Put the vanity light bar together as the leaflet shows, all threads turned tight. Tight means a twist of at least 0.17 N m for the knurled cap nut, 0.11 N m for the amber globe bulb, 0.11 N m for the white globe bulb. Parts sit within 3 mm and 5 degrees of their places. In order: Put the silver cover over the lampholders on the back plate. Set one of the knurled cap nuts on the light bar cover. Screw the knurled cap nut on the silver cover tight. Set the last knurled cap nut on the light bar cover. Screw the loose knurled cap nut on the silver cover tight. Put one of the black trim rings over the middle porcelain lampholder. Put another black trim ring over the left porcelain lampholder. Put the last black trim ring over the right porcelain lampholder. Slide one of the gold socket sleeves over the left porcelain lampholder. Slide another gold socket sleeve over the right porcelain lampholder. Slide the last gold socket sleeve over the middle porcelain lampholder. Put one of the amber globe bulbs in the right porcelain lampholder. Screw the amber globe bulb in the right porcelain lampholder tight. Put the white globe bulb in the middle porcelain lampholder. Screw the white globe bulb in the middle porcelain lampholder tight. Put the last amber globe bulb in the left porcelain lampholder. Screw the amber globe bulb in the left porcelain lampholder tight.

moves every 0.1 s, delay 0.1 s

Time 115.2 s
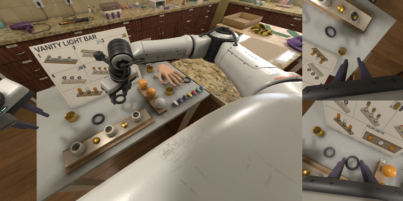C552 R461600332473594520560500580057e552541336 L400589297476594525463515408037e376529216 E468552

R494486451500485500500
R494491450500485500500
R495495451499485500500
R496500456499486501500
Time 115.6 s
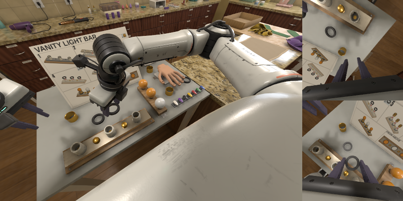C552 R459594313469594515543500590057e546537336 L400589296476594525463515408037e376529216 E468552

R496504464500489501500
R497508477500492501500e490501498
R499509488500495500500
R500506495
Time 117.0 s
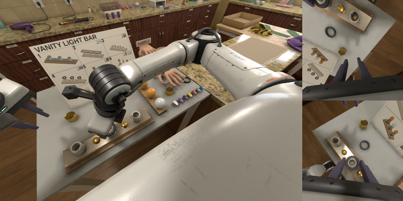C552 R457602294466594507522500598057e540541335 L400589297476594525463515408037e376529216 E468552

R500515500
R500514500
R500512500
R500507500
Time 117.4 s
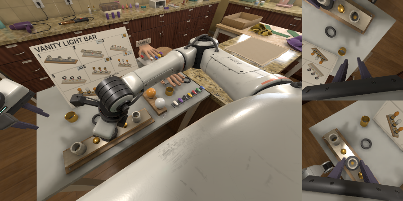C552 R457608294465593508522500598057e540545334 L400589297476594525463515408037e376529216 E468552

hold
R500501500
hold
R500501500500500500513
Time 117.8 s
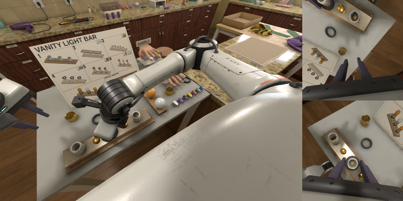C552 R457609294465593508522500598057e540547334 L400589297476594525463515408037e376529216 E468552

hold
hold
hold
hold
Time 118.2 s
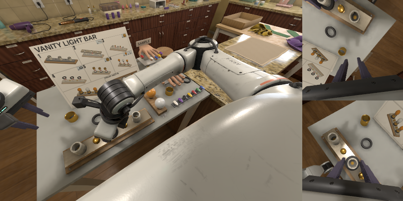C552 R457610294465593508522500598070e540547334 L400589297476594525463515408037e376529216 E468552

hold
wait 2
R500489500 L503501501501497498540
R501477501499501499500 L506502503502493497540
R506472506498506498500 L509503505503489495540
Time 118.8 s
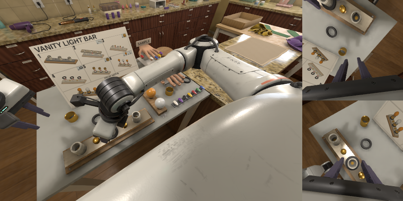C552 R457606294465593508522500598070e540546334 L401589297477594525467517407037e376530216 E468552

R512472512497512498500 L511504506504486494535
R520477518496515497500 L512504507505485494500
R525485523495516496512 L512504507505484493500
R527491526496517496500 L513504507504484493500
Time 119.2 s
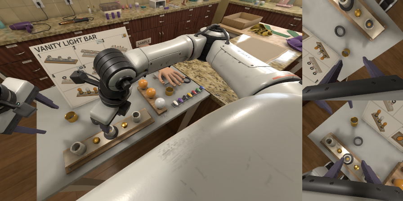C552 R464595300470595509539504592070e545540335 L406591300480594527489525404082e377531219 E468552

R528494526496518496500e530492502 L513504507504485493500
R529495526496518496500 L512504507504485493500
R529496526497517496500 L512504507504484493500
R528497526498517497500 L513504507504484493500
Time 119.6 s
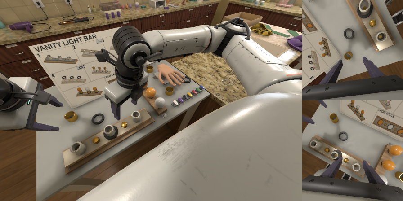C552 R476592312478597509563507577082e558536336 L411592303484595528515530406082e378533223 E468552

R528498527498517497500 L513505506504484493500
R529498527498518496500 L513505506504485492500
R529498526498518496500 L512505507503485492500
R528498526499517497500 L512505507503484493500
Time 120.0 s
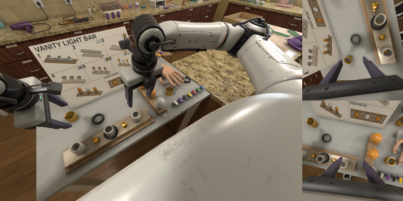C552 R489591323485598511582506558082e570536334 L417594305487595530541532415082e379536226 E468552

R529498526499517497500 L513505507503484493500e503502507
R529498526499518497500 L512505506503485492500
R529498526500518497500 L511505506503485492500
R528498527500518496500 L512506506502484492500
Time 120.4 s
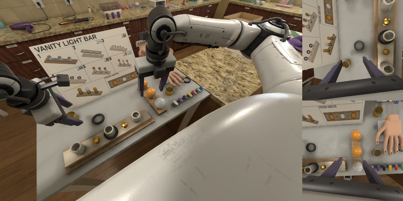C552 R500591333491599512593504537082e580535331 L422597308490595531561530427082e381538229 E468552

R528498527500518496500 L512506507502484492500
R529498527501518497500 L512506507502484493500
R529497526502517497500 L512506506502484493500
R529497526502517497500 L512506506502485492500
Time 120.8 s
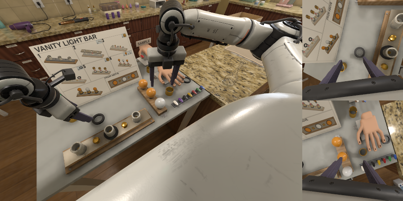C552 R515590346501599513600499506082e587535328 L428600311494595532582523448082e383541232 E468552

R528498526502518497500e511497494 L511507506502485492500
R528498527502518497500e509495495 L511508506502484492500
R529497527502518498500 L511508506502484492500
R529497526503517498500 L510510505502485492500
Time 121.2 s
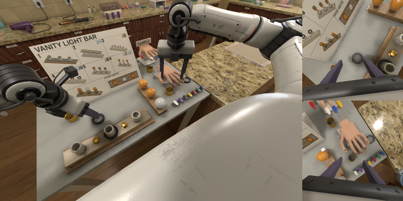C552 R527588358508599514598495479082e592534326 L433603314498594534595513470082e385545235 E468552

R529498526503517497500 L508510504501485492500
R528499526503517497500 L505510503501486493500
R528501526504518497500 L503510503501489494500
R528504526505518498500 L502512501500494496500
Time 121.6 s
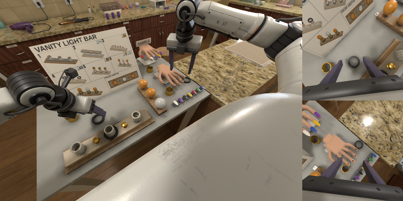C552 R539588368515598515590493457082e595534324 L436607315501594535599503490082e386550235 E468552

R528508526505517498500 L501512500
R526514524505517498500 L501508499
R523519522505517497500
R520525518506517497500 L499500500
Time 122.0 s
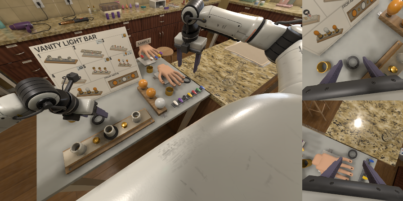C552 R552593380523596516572494431082e596535323 L436611316502594535600500495082e386553235 E468552

R515530513506516498500
R509530508505514499500
R505527504505512499500
R502522501503507499500
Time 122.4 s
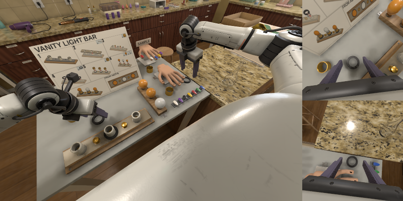C552 R558605386530594517554498416082e594539324 L436611316502594535600500495082e386553235 E468552

R500516500501503499500
R500509500501501500500
hold
hold
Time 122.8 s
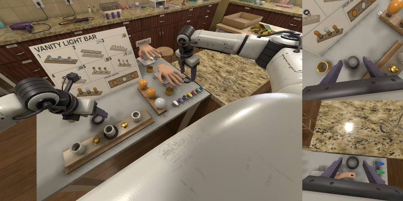C552 R558611386531593518550500413082e593541325 L436611316502594535600500495082e386553235 E468552

hold
hold
L500507500
L500514500501500500500
L500514500
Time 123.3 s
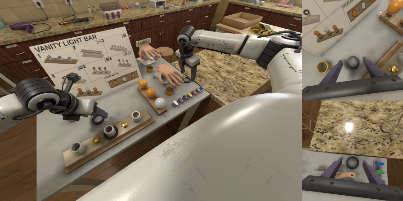C552 R558611386531593518550500413082e594541324 L436612316502594535600500495082e386553235 E468552

L500511499
L500506500
hold
hold
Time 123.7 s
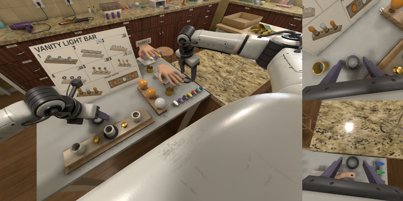C552 R558611386531593518550500413082e594541324 L436617316502593536600500495082e387556234 E468552

L500500499500500500469
hold
L500500500
hold
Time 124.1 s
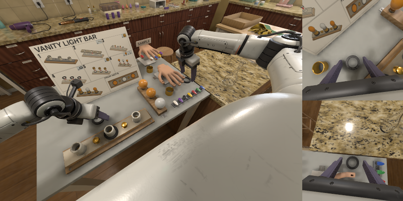C552 R558611386531593518550500413082e594541324 L436617315502593536600500495082e387556234 E468552

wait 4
L500500500500500500494
hold
hold
L500490500500501500500
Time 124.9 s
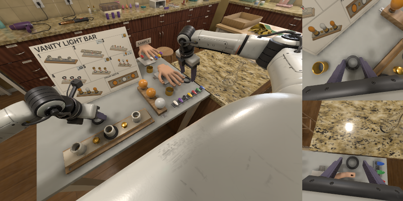C552 R558611386531593518550500413082e594541324 L436617315502593536600500495056e387556234 E468552

L500477498500503500500
L500465491499507501500
L500458482499510500500
L499461469499512500500
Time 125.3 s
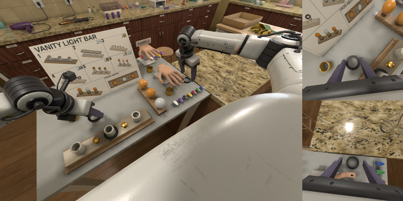C552 R558611386531593518550500413082e594541324 L436608314503593535599500490056e385551233 E468552

L498470458499512500500
L497480451500512500500
L497488449499512500500e483491455
L498497453499511500500
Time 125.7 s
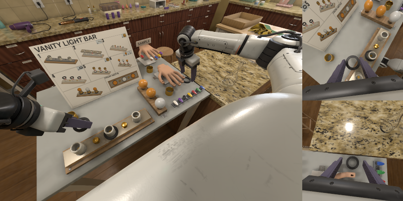C552 R558611386531593518550500413082e594541324 L435594294510593534595501470056e378545220 E468552

L498503460499510500500
L499508474499507499500
L499510487499504499500
L500507495500502500500
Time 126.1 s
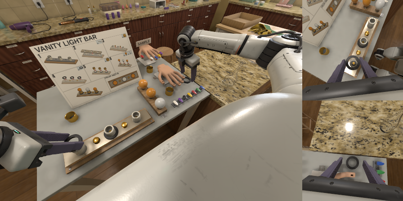C552 R558611386531593518550500413082e594541325 L434595280515593532591500458056e374544204 E468552

L500503499500501500500
hold
hold
L500500500
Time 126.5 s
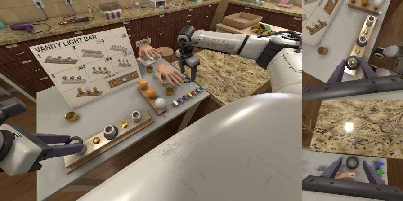C552 R558611386531593518550500413082e594541324 L434596279515594532590500456056e374545202 E468552

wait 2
L499506500
L499513499
L499516499
L500516500501500500500
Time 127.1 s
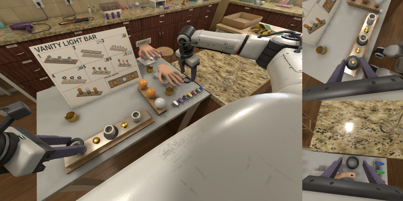C552 R558611386531593518550500413082e594541324 L434600278515594532590500456056e374546201 E468552

L500516500
L500515500
L500514500
L500512500
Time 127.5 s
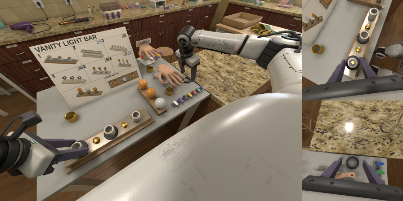C552 R558611386531593518550500413082e594541324 L434607279515593532590500456056e375549200 E468552

L500507500
hold
hold
L500500500500500500514
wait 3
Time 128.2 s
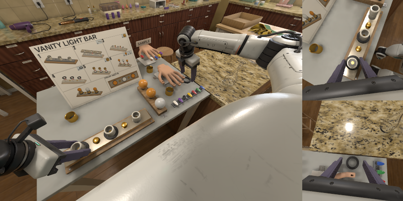C552 R558611386531593518550500413082e594541324 L434609279516593532590500456056e375550200 E468552

hold
hold
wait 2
R500507500 L500491500
R501514500 L499481501500499500500
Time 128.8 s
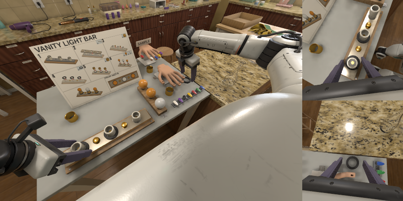C552 R558611386531593518550500413082e594541324 L434609279516593532590500456070e375550200 E468552

R501515499 L497469504499495500500
R501511499500500500469 L493462509499491500500e498480513
R500506500e499498501 L484468520499488500500e499483516
L476478530499486500500
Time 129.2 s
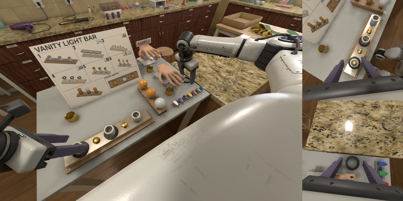C552 R559616385531593518550500413082e594543324 L433599280514593533592500461070e374545203 E468552

L472490536499486500500
L470499539500485501500
L470506539500485501500
L470510539501485501500
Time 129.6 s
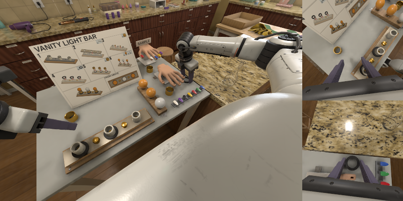C552 R559617385531593518550500413057e593541325 L421591296506594534599500484070e375542212 E468552

R500500500500500500493 L471514537502486500500
R500500500500500500504 L473517535502486500500
L479521527501488501500
L486524518502490501500
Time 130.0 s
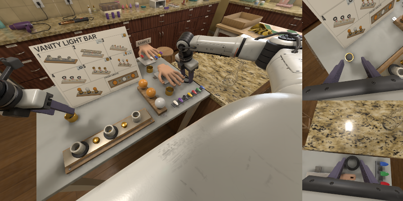C552 R559617385531593518550500413057e593542325 L410595310500594535600499503070e378545221 E468552

L493521508502494501500
L498515502
L499508500
hold
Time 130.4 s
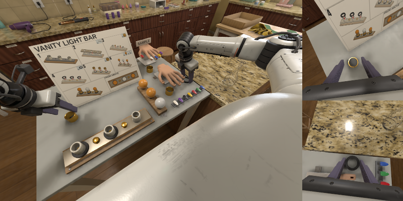C552 R559617385531593518550500413057e593542325 L405605317494593536599500516070e380549224 E468552

L500500500
hold
R500499500
R500491500499498500500
R500481500498496500500
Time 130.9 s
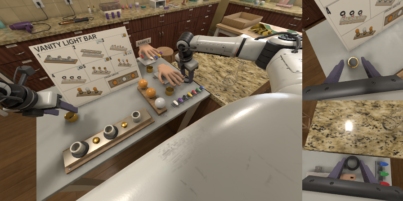C552 R559617385531593518550500413057e593542325 L404606317494593536599500516070e380549223 E468552

R499472500497491501500
R499467499495485502500
R498464498494483502500
R496464497494483502500
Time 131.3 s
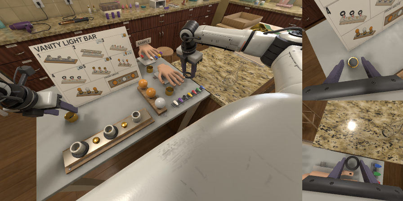C552 R558607385528594518559498419057e596538323 L404606317494593536599500515070e380549223 E468552

R493465495495483501500
R491466492495483502500
R487468488495482502500
R484471484496482502500
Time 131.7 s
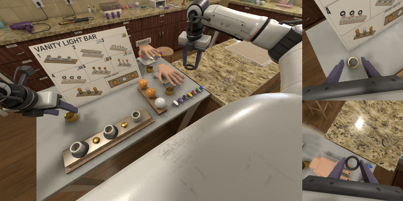C552 R555590383520597516580494441057e597534322 L404606317494593536599500515070e380549223 E468552

R480475481496482502500
R478481478496482502500
R476486476497483502500
R474491474497483503500e501495499
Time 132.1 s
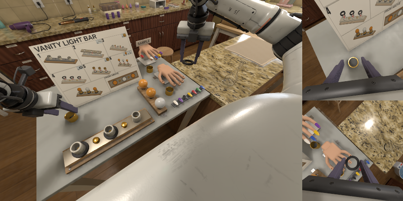C552 R547579375512598515594493466057e598532322 L404606317494593536599500516070e380549223 E468552

R473494473497482503500
R473497473497482503500
R473499473498482503500
R474500473498482503500
